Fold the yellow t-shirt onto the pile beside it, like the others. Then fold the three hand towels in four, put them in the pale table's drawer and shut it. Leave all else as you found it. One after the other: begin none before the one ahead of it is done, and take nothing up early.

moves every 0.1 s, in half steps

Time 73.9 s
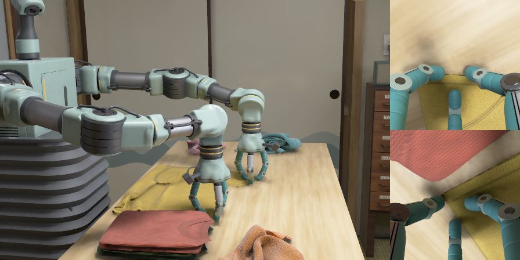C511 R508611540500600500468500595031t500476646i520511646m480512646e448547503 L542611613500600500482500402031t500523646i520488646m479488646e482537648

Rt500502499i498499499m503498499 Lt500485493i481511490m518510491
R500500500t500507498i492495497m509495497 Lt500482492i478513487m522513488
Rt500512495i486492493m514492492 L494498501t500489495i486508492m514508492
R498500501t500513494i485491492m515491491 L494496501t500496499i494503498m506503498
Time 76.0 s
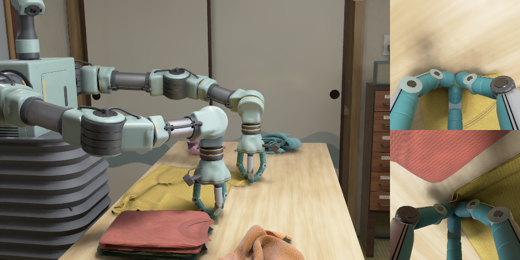C511 R509612540500600500468500595001t500491643i507504643m493503643e448548503 L542612613500600500482500402002t500509643i508496643m492496642e482537649

Rt500516490i479488484 L496504502t500484490m521512485
Rm521489484 Li478512484
hold
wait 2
R496496502 L495496502
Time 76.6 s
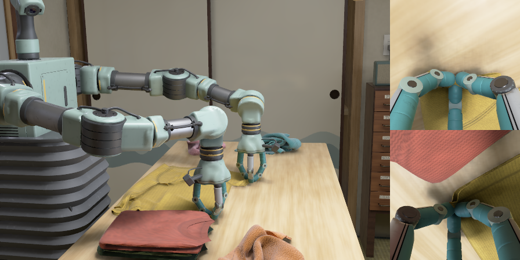C511 R509612540500600500468500595001t500491643i507504643m493503643e448548503 L542612613500600500482500402002t500509643i508496643m492496643e482537648

R496490502 L493488503
R494482501 L491474504
R492472501 L487460506t500483490
R490468502 L483452506499496498500i478512483
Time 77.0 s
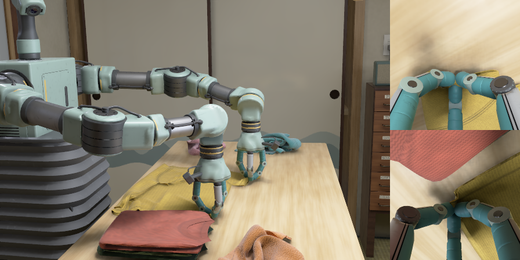C511 R508610540500600500468500595000t500491643i507504643m493503643e448547502 L541609613500600500482500402002t500509644i508496643m492496643e482535651

R488468503 L478450505499492498500
R486472504 L475454507500488500500
R486474504 L472454506500488500500
R485478505 L470456507501486502500
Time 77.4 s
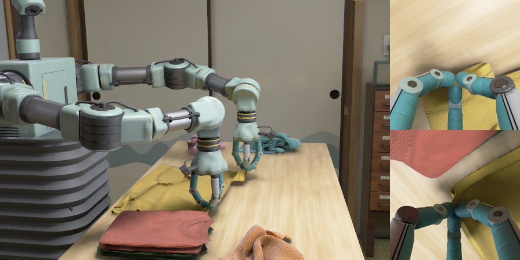C511 R507605540500600500468500595000t500491643i507504643m493503643e447544501 L538601614500600500488500401002t500509644i508496643m492496643e482529657

R485478505 L468456506500488500500
R483478506 L466458507500488500500
R483478506 L464460508500488500500
R485480505 L470466507500490500500
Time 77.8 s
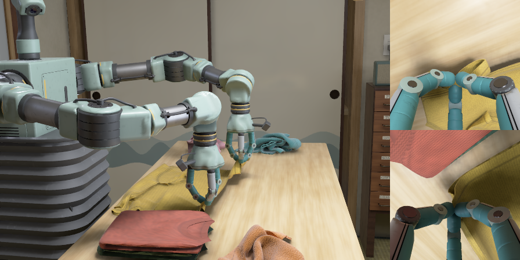C511 R504602541500600500468500595000t500491643i507504643m493503643e447542499 L533595615500600500495500400002t500509644i508496643m492496643e482523663

R488486503 L476472504500492500500
hold
R496496500
hold
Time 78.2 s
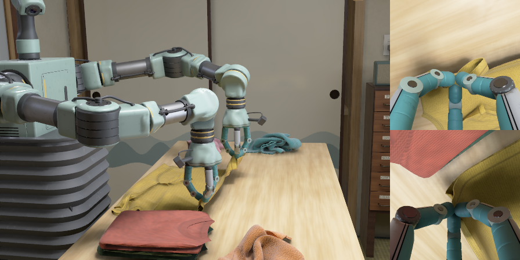C511 R503601541500600500468500595000t500491643i507504643m493503643e446542499 L530592615500600500498500400002t500509644i508496643m492496643e481521666

hold
hold
hold
L498498501
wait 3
R496496502 L494494501500498500500
R495494502 L490490502500496500500
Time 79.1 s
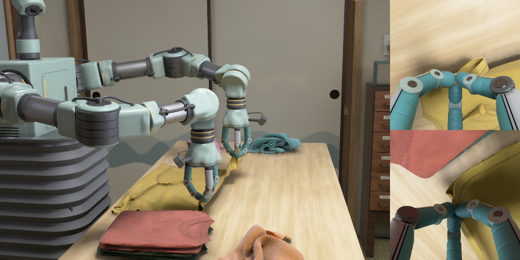C511 R503601541500600500468500595000t500491643i507504643m493503643e446542499 L531592615500600500498500400002t500509644i508496643m492496643e481521665

R490490502 L486486502500494500500
R488488503 L482482504500492500500
R486486502 L476478504500490500500
R485484505 L472472506500488500500
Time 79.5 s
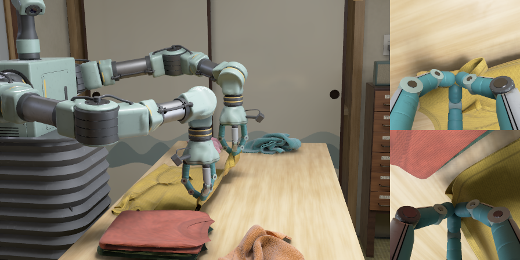C511 R502599542500600500468500595000t500491643i507504643m493503643e446541498 L528590616500600500502500400002t500509644i508496643m492496643e481519668

R482482504 L468468506500486500500
R478480505 L464466508500484500500
R476482504 L458468510500484500500
R474482505 L454470510501482502500
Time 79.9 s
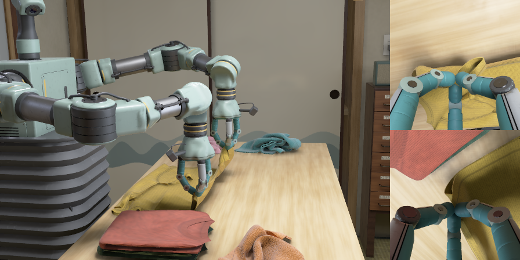C511 R498596543500600500468500595000t500491643i507504643m493503643e445540496 L522584617501600500512500401002t500509644i508496643m492496643e479515672

R472486506 L450476511499480503500
R470488507 L448480510499480503500
R468490508 L446482511500480500500
R466492507 L445484509500480500500
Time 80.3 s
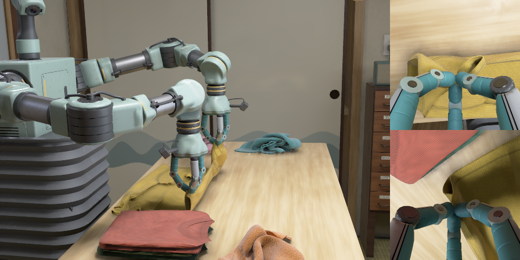C511 R494595544500600500468500595000t500491643i507504643m493503643e444539494 L514581619500600500523500403002t500509644i508496643m492496643e477513678

R466494507 L443488510500480500500
R466496507 L443492510500480500500
R467498509498500496500 L444496512498478496500
R467498509499500492500 L444502512498478495500
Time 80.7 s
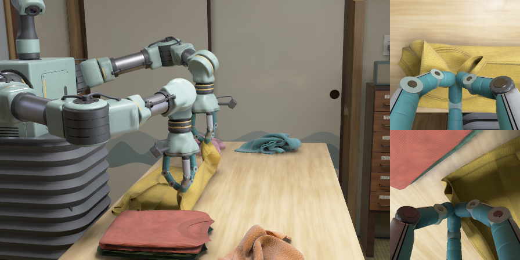C511 R488595545501600500468501595000t500491643i507504643m493503643e442539492 L505580621501600500535499406002t500509644i508496643m492496643e475512684

R466500507498500490500 L444508512497478493500
R468502506499500487500 L444512512496478491500
R468506506499500487500 L443516510496478491500
R468508506499500487500 L446520511496476491500
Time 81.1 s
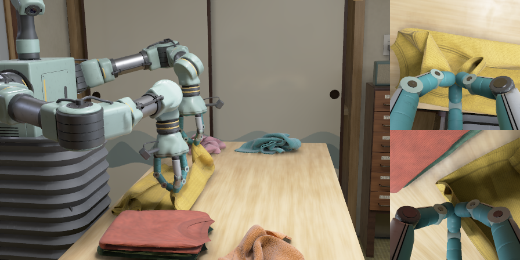C511 R484595546508600499468504595000t500491643i507504643m493502643e439541489 L496582623506600498546495411002t500509644i508496643m492496643e473514690

R468508508497500488500 L445522509496478491500
R470510507497500488500 L448524510499478492500
R472510506497500488500 L449526510499478492500
R471512504497500488500 L454526510497478493500
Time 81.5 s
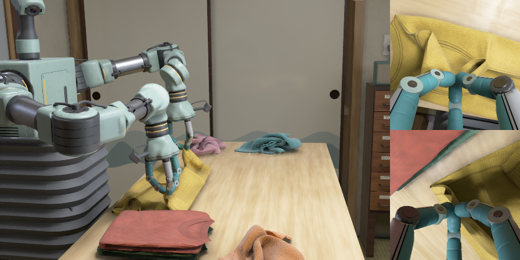C511 R479597547515599497468508595000t500491643i507504643m493502642e437543487 L488587624512599498557491418001t500509644i508496643m492496643e472517694

R473512503497500488500 L456530509496480491500
R473514503497500488500 L458532508496484491500
R474516505499500487500 L459536507497486493500
R476518504498500486500 L462540508497486493500
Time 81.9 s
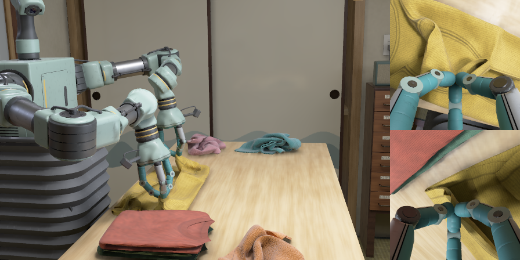C511 R475600548522597495469511594000t500491643i507504643m493502642e436545486 L482593626517599497564487424001t500509644i508496643m492496643e472521696

R476520504498500486500 L466540507495486494500
R477520504497500488500 L468540506495486494500
R479518503498500490500 L471536504496488495500
R482516504498500490500 L474534505498490495500
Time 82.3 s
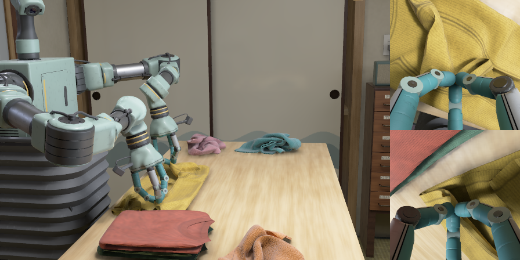C511 R472603548529596494470515594000t500491643i507504643m494501642e434548485 L477599627520598496569482430001t500509644i508496643m492496643e472527697

R484514503499500492500t500516490m520491485 L477528504498492495500
R486512502499500492500e497506499 L479522503498492495500
R488506503e500498500 L484516503498494496500
R492504501500500496500e500488496 L486512502
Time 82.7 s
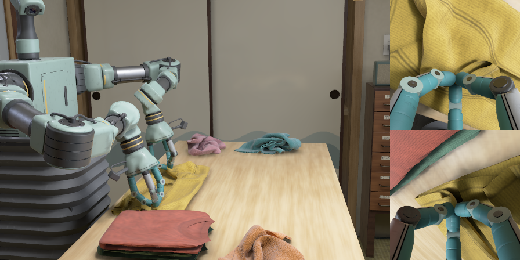C511 R470606548532594493470517594000t500491643i507504643m494501642e434549485 L474603627523597495572480433001t500509644i508496643m492496643e472530697

Re501490497 L492506501499498498500
R496500500
hold
hold
R498498501
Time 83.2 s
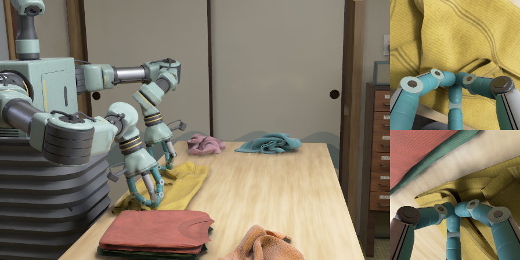C511 R470606549533594494471517594000t500491643i507504643m494501642e434548484 L474604627524597495572479434001t500509644i508496643m492496643e472531697

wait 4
R497500499 L496502502
R496502500 L495504502
R496506500 L492510501
R494508501i479488484m519491486 L492512501
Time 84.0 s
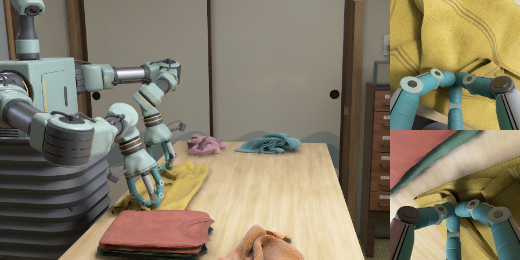C511 R470607549533594494471517594000t500491643i507504643m494501642e434548484 L473605628524597495572479434001t500509644i508496643m492496643e472532697

R494508501t500509495i486492491m512496492 L492510501t500491494i486507490m514507491
R494504501t500495500i501501499m497504500 Lt500504500i501499499m499499500
R495500502t500485503i512507503m486511504 L494500501t500514503i512492503m488493504
Rt500484503i515509504m484512505 L494498501t500515503i514491503m486491504
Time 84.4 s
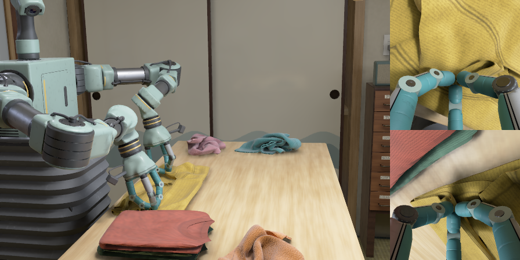C511 R469608549533594494471517594008t500486644i510505643m491504642e433549484 L472607628524597495572479434009t500514644i510495644m490494644e472533697

R495496502 L494496501i512492503m488492503
Rt500496501i506503502m494504502 L494496501t500504501i506497501m495496501
R494494501i501501500 L496494502i501499500m499499500
R494488501 L496488502
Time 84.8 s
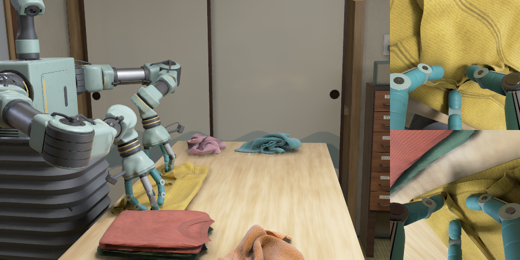C511 R469608549533594494471517594034t500475647i522512647m479512646e434549485 L472607628524597495572479434033t500525647i522488646m479487647e472533697

R492460501 L497460503
R491432504 L498432505
R489418509501504502500 L501418508503508501500
R487422515502508505500 L503424512503518503500
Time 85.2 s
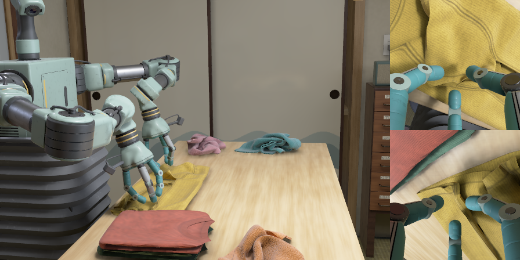C511 R468599549533594494471517594034t500475647i521512646m478513647e435544485 L472598629524597495571479433033t500525647i521488646m479487647e471528699

R486438526504514509500 L514440516505530506500
R487450539505518511500 L523452518506536508500
R487460554506522513500 L537460523506542508500
R488464567506522513500 L545466526506544508500
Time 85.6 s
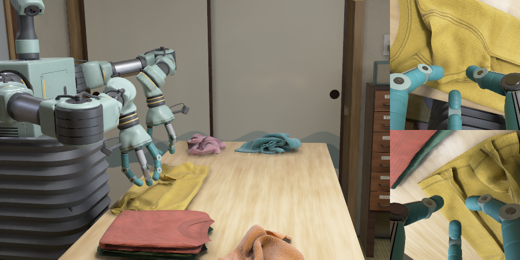C511 R465591555527596493479513597034t500475647i521512646m478513647e440539490 L475590631519598494558484420033t500525647i521488646m479487647e467521704

R489468577507522515500 L554470528508544507500
R489472586507522515500 L562474529508544507500
R488474595507522515500 L569476530508544507500
R489476602506522513500 L572478533508544507500
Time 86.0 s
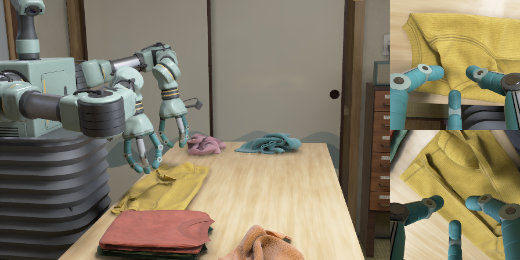C511 R464586569518598494491508599034t500475647i521512646m478513647e449538503 L485585636513599494537490408033t500525647i521488646m479487647e464517708

R489478606506522513500 L577478533508544507500
R488480609508522512500 L578480533508544507500
R487480607508522514500 L578480533508544507500
R488480604508522512500 L576480532508544507500
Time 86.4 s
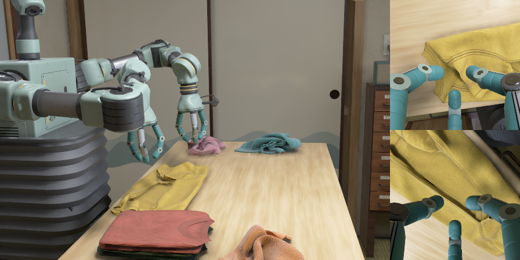C511 R462583587510599495503504600034t500475647i521512646m478513647e457538521 L498582642506600496513495401033t500525647i521488646m479487647e464514707

R488480595506520513500 L568480529507540506500
R490482584505518511500 L562480525505536506500
R489484569506514508500 L548482520504532505500
R492484554505512506500 L541484517504526505500
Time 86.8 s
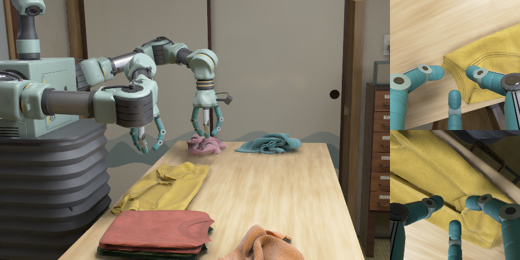C511 R461580602503600498514502599034t500475647i521512646m478513647e460538535 L509580647502600498492498400033t500525647i521488646m479487647e466511703

R492488541504510505500 L529488511503520503500
R493490529502508505500 L521490508503516503500
R495492518 L511492504
hold
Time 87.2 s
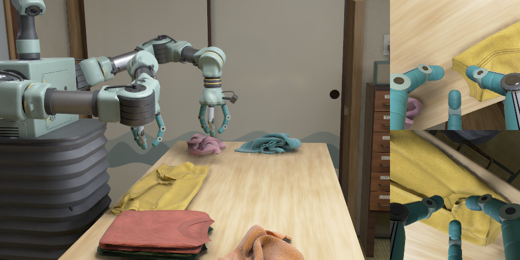C511 R460579608500600499519501598034t500475647i521512646m478513647e461539541 L513578648499600500482500402033t500525647i521488646m479487647e467510701

hold
hold
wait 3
R498500496
L498496496
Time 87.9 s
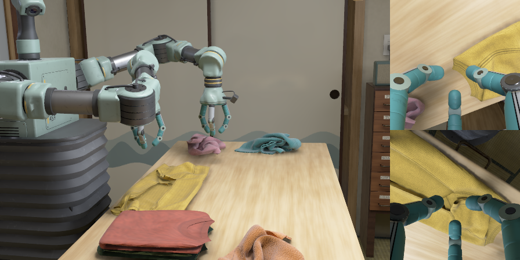C511 R460579608500600499519501598034t500475647i521512646m478513647e461538541 L514578649500600500481500402033t500525647i521488646m479487647e467510701

hold
R497498497
hold
hold
B499504500
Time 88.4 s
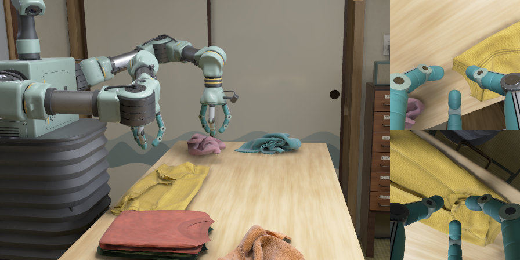C511 R460579608500600499519501598034t500475647i521512646m478513647e461539541 L514578648499600500481500402033t500525647i521488646m479487647e467510700

B497514500
B493529500
B490543500
B488550500
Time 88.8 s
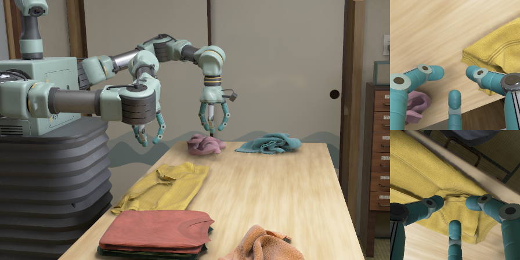C511 R459579619500600500519500598034t500475647i521512646m478513647e461539551 L513578660500600501481501402033t500525647i521488646m479487647e467510710

L497500512 B488550500
B490542500
R499498487502500499500 B493528500
R499498483 B497512500
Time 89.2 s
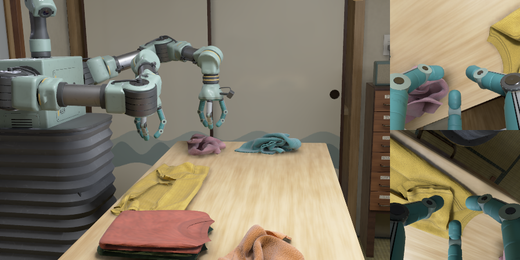C511 R459579638500600499519501598034t500475647i521512646m478513647e460539568 L513579678499600499481499402033t500525647i521488646m479487647e466510728

hold
hold
hold
hold
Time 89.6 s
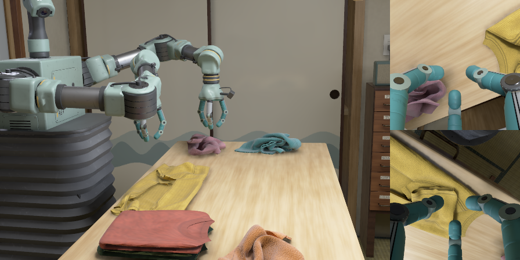C511 R459579634500600500519500598034t500475647i521512646m478513647e460539568 L513578675499600500481500402033t500525647i521488646m479487647e466510728

hold
hold
hold
hold
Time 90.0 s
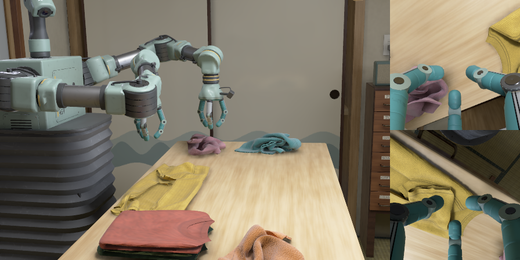C511 R459579636500600499519501598034t500475647i521512646m478513647e460539569 L513578677500600500481500402033t500525647i521488646m479487647e466510728

hold
hold
hold
R498498501i501500500 L497498499m499500500
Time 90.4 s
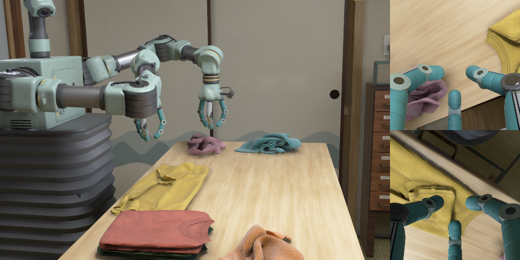C511 R459579636500600500519500598034t500475647i521512646m478513647e460539569 L513578676500600500481500402033t500525647i521488646m479487647e466510728

R501504506500496500500 L496502491500504500500
R503510516500492500500 L495510478500508500500
R509520535500484500500 L492520464500516500500
R515526553500478500500 L489528450500522500500
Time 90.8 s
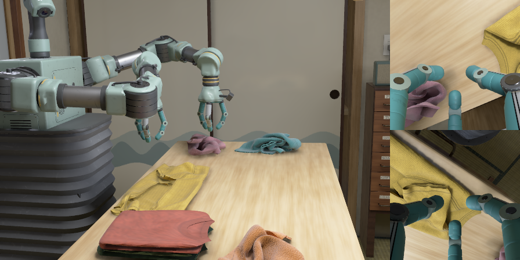C511 R460581639500600499513501599034t500475647i522512646m478513647e460539571 L512581673499600500476500403034t500525647i521488646m478487647e467511727

R519532566500474500500 L488534440500528500500
R520536574502470499500 L487536431499530498500
R520538574502470499500 L486538430499532498500
R520540572502470499500 L485540432499532498500
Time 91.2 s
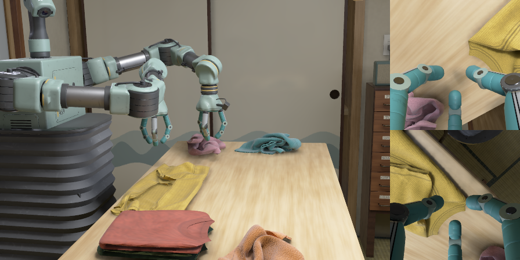C511 R464587651500600500497500600034t500475647i522512646m478513647e460541582 L510587662500600500460500408034t500525647i521488646m478487647e471514720

R517542562502470499500 L486542440500532500500
R513544553502470499500 L489546452500530500500
R508548536502472499500 L491550467500526500500
R503554521502478499500 L495556480499522498500
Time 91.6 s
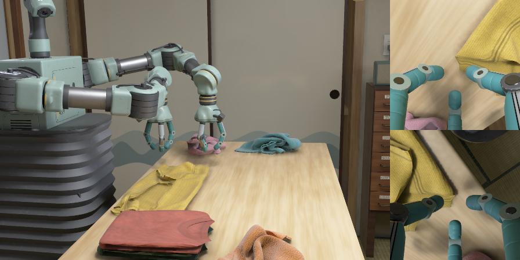C511 R466595660499600500480500598034t500475647i522512646m478513647e459544591 L509595654500600500445500416034t500525647i521488646m478487647e475518714

R501560506499486498500 L496562491
R498564501 L496564495
R497556499e494530501 L497556497500502500500
R497544499502500499500e497522497 L497542499
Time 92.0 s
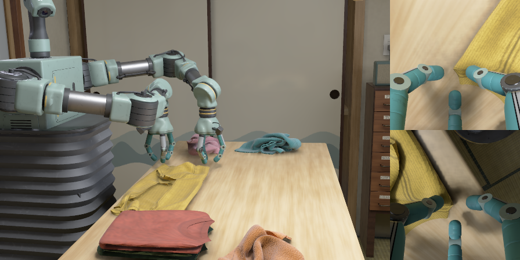C511 R467606661500600499476501597034t500475647i522512646m478513647e457550592 L509606654500600500441500419034t500525647i521488646m478487647e476524713

L497522499
hold
R497500497
hold
hold
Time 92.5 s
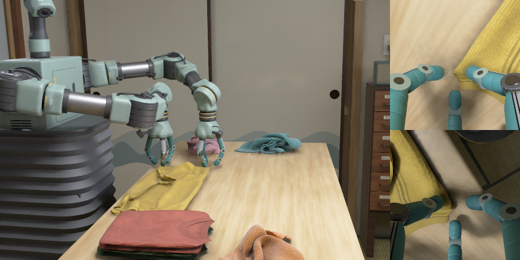C511 R467608661500600500476500597034t500475647i522512646m478513647e457551591 L509608654500600500441500419034t500525647i521488646m478487647e476526712

R498500496 L498500496
R499504494 L497506493
R501506493 L496510491
R499502494 L497510493
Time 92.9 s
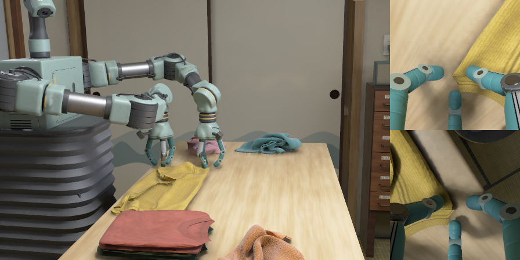C511 R467609660500600500476500597034t500475647i522512646m478513647e457551590 L509609653500600500441500419034t500525647i521488646m478487647e476527712

L498508496
L497506499
R497498499 L497506499t500501500
R499502498 L497504499
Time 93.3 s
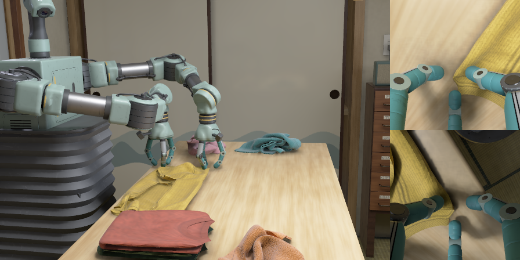C511 R467609660500600500476500597034t500475647i522512646m478513647e457552590 L509610653500600499441500419033t500524646i521488646m478487647e477528711

hold
R499502498
R499500498
R497500499 Lt500502501
R497500499t500502499i498499499m502499499 Lt500499500i499501500m502501499
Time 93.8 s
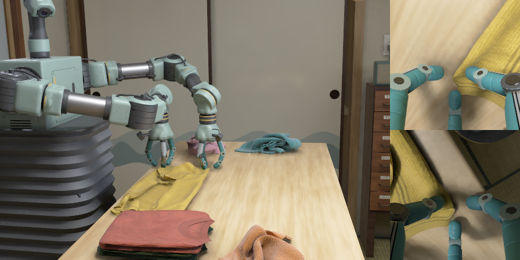C511 R467610660500600500476500597034t500475647i522512646m478513647e457552590 L509610653500600499441499419033t500524646i521488646m478487647e477528711

R497502499t500506498i493496497m508495497 Lt500494498i492505497m509505496
Rt500502499i498499499m502498499 Lt500499500i498501499m503502499
Rt500506498i493496497m507496497 Lt500494498i492505497m508505497
Rt500499501i502501502m498501502 Lt500501501i500500501m499499501
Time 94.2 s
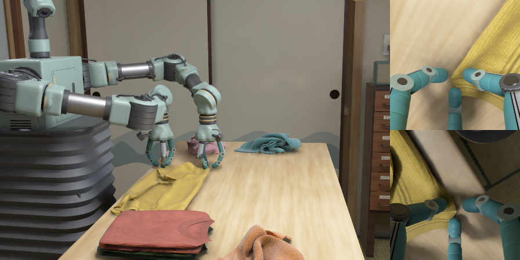C511 R467610660500600500476500597022t500480645i516509644m484509644e457552590 L509610653500600499441499419020t500519645i515491644m485491644e477528711

R497500499t500501500i499500500m501499500 Lt500496499i494503498m505503498
Rt500504499i495497499m506497498 L498502501t500503502i505497502m496497502
R499502498t500506498i493496497m508496496 Lt500504502m496498502
Rt500503499i496498498m505498498 Lt500505503
